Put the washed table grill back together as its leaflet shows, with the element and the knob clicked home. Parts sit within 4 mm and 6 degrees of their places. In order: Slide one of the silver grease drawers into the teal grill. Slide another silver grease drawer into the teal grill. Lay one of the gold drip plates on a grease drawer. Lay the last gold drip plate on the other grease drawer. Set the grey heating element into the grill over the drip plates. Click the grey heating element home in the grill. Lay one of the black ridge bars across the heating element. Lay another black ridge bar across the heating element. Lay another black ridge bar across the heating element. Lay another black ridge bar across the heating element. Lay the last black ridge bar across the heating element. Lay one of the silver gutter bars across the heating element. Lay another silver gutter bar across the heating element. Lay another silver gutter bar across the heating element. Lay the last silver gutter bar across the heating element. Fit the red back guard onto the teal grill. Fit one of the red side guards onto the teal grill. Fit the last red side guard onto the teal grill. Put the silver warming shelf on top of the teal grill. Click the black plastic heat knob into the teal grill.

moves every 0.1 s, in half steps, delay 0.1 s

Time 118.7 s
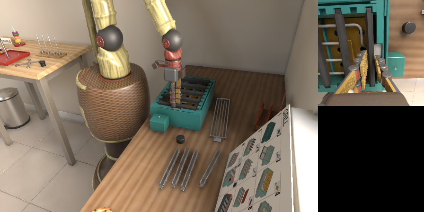C533 R512643472500600500462500407024e463492515

hold
hold
R497498500
hold
hold
hold
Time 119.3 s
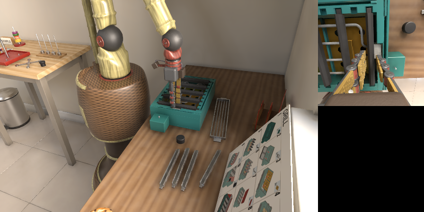C533 R512643472500600500462500407024e463492515

R497474500500498500500
R501454496500494500500
R507448475498482499500
R515462453498472499500
R521484432500464500500
R526500423500464500500
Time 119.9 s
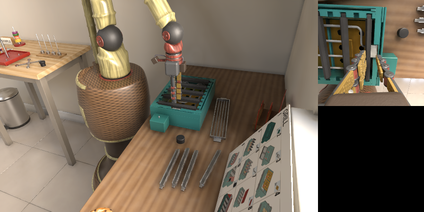C533 R514635466501600500476500403024e462491514

R525512425499462502500
R524514426497462500500
R522516428498462499500
R522516428498464499500
R524516426498462499500
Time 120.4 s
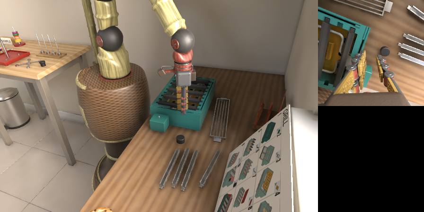C533 R521639446500600500509500400024e471497500

R527516426498462499500
R524516426498462499500
R522518428498462499500
R524516426498462499500
R524516426497462500500
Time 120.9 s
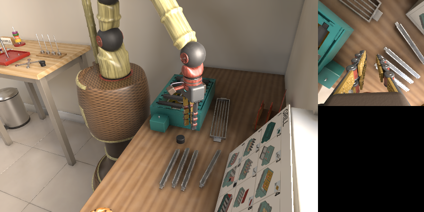C533 R527644428500600501541501409024e478506487

R525518428497462500500
R524518429498462499500
R524516426498464499500
R524518426498464499500
R524522429498464499500
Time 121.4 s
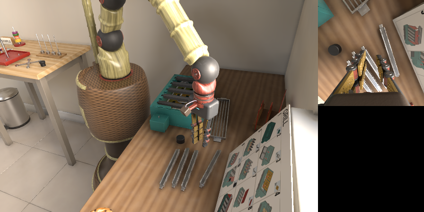C533 R534649409499600501569501427024e485518474

R521526432498464499500
R516530449497470497500
R508532468497476497500
R502520488498486499500
hold
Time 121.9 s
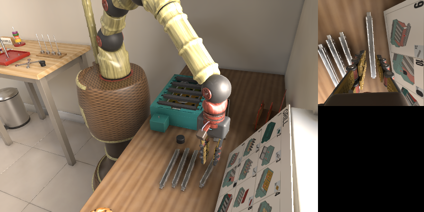C533 R539657395500600500585500448024e488528466

R499496502
hold
hold
hold
R499510502
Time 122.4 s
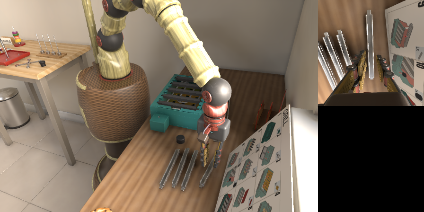C533 R539657395500600500586500449024e488528466

R499524504
R498532506
R497526503498500499484
R497514500
R497504500
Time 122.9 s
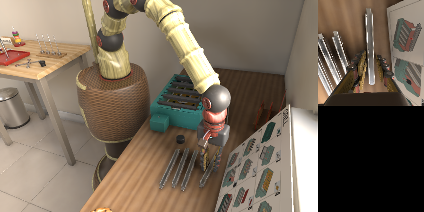C533 R539664396500600499586500449024e490532465

hold
hold
hold
hold
hold
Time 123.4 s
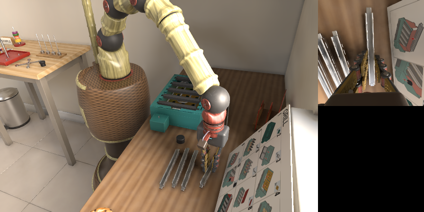C533 R539664396500600499586499449015e490532465

R499476502
R497452503500502500500
R498422512500510500500
R496410527500516500500
R496406549500522500500
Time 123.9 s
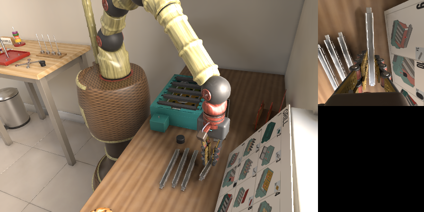C533 R539652398501600499583499444015e487524470

R494416570502526501500
R492434592503530500500
R494448603503532500500
R493464610503532500500
R493472613502534501500
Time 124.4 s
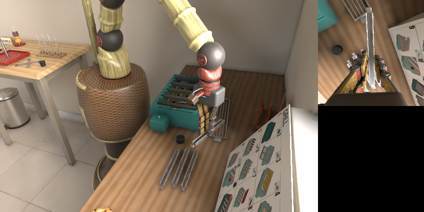C533 R538637420501600499566498425015e481507486

R491482616502536501500
R491486616503538500500
R492492617503538500500
R493494616503538500500
R492496617503538500500
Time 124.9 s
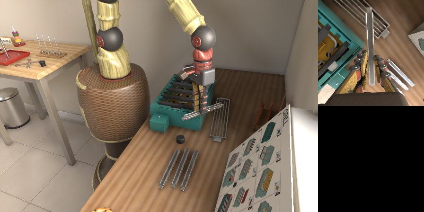C533 R536634449500600499538499408015e476498503

R492494617503538500500
R492492617503538500500
R493492616503538500500
R493494616503538500500
R493494616503536500500
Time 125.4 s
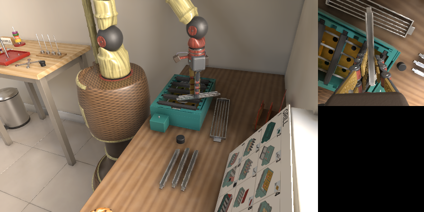C533 R535633478500600499506499400015e470492518

R492494617501534498500
R492494617503534500500
R492494617503532500500
R493494616503530500500
R493498613503526500500
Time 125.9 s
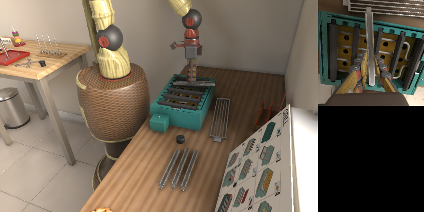C533 R533633508500600499477499403015e463489530

R494504606503524500500
R495518576503520500500
R497526542503514500500
R499522514
hold
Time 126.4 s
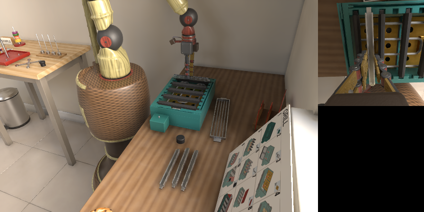C533 R533638524500600500463500407015e465489534

hold
hold
hold
R499504502500502500500
R500514500
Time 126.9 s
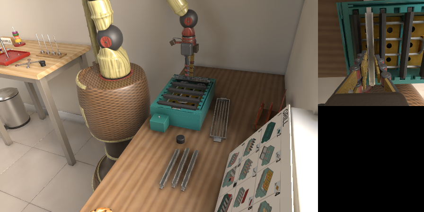C533 R533638524500600500463500407015e465489534

R500520500
R498518499
R497514500
R497514500500500500510
R497508500500500500504
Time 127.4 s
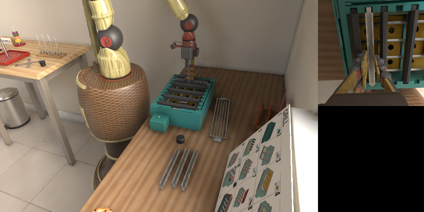C533 R533643524500600500462500407015e469491533

hold
hold
hold
hold
hold
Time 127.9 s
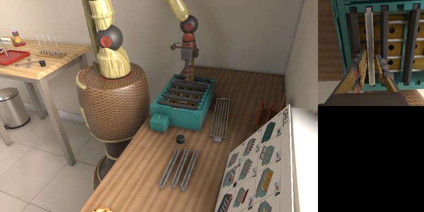C533 R533644524500600500462500407019e470492533

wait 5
R498498499
hold
hold
hold
R497476495500506500500
R494454482500512500504
R486448450500522500500
R476460419500530500500
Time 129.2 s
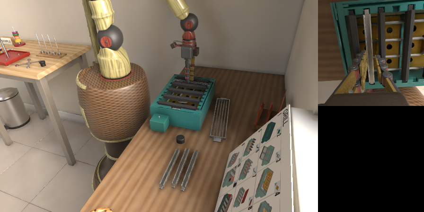C533 R532638521500600500457500410019e464489533

R472478395500534500500
R473492388500536500500
R473500385499536502500
R471502386497538500500
R471502386497538500500
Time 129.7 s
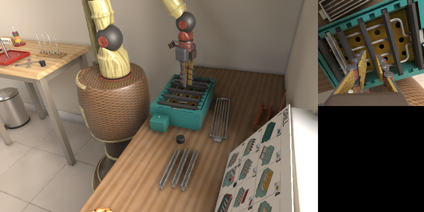C533 R526635495500600501432501427023e462489525

R470502388497538500500
R470502388496538502500
R470502388496540502500
R471500386497540500500
R471500386497540500500
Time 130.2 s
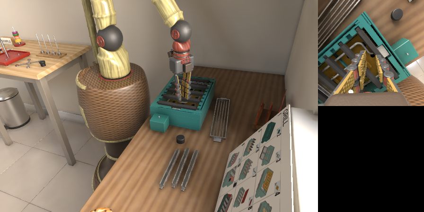C533 R519636467501600501412501453023e464492513

R471500386497538500500
R470502388499538502500
R470502388499540502500
R471504386497540500500
R473508388497538500500
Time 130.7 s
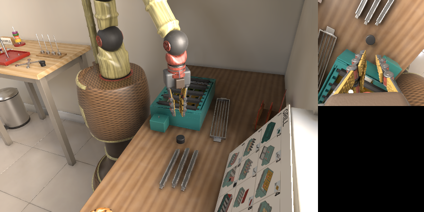C533 R512637438501600501401501486023e466497497

R472514389497538500500
R472526392497538500500
R472540398497536500500
R478558413497536500500
R483572432497534500500
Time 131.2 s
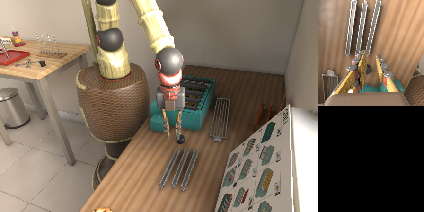C533 R506643411501600501402501518023e468507479

R489572460497530500500
R494558482497522500500
R498532496497514500500
hold
hold
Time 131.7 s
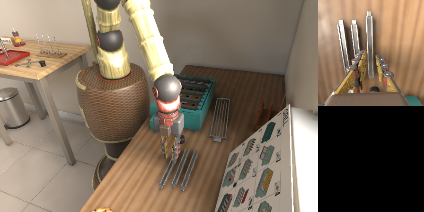C533 R504657403500600500407500537023e470515471

hold
hold
hold
R500512503500498500500
R500528503
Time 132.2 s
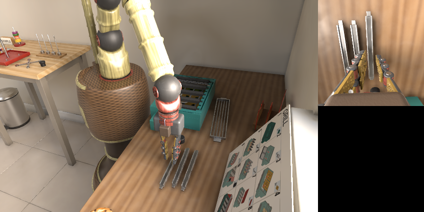C533 R505658403500600499407500537023e471516471

R500534503
R499526502500500500485
R499514502
hold
R497498500
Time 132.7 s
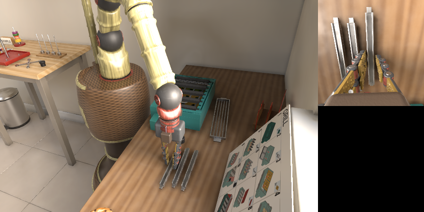C533 R505664404500600500407500537019e472519469

hold
hold
hold
hold
hold
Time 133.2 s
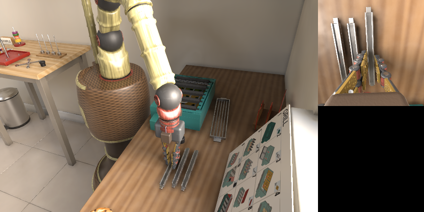C533 R505664403500600500407500537015e472519469

R499478502
R500454503500496500500
R501424508498482499500
R501410524500470500500
R505410545500464500500
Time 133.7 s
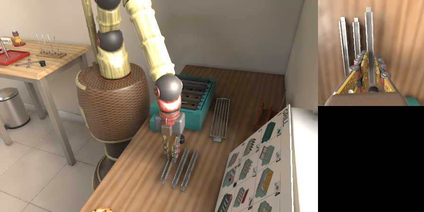C533 R505652405500600499404501526015e469512475

R511420563502464501500
R516434582502462501500
R518448592502462501500
R519462600501460498500
R518472602503460500500
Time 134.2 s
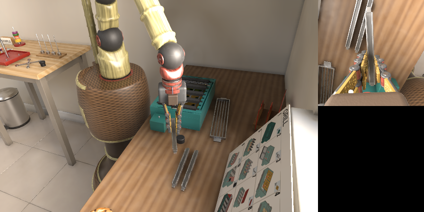C533 R509637425500600499400500494015e466499493

R519480603503462500500
R521486604503462500500
R519490606501460498500
R519492606500460500500
R519492606500462500500
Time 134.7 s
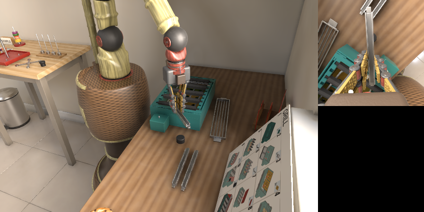C533 R515634452500600499408500460015e464492508

R519494606503462500500
R519494606503460500500
R519494606503460500500
R519492606503460500500
R519494606503462500500
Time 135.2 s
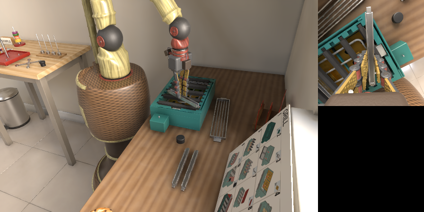C533 R520633478500600499427499432015e461489521

R519494606503462500500
R519494606501462498500
R521498604501462498500
R519504598503462500500
R513518573503468500500
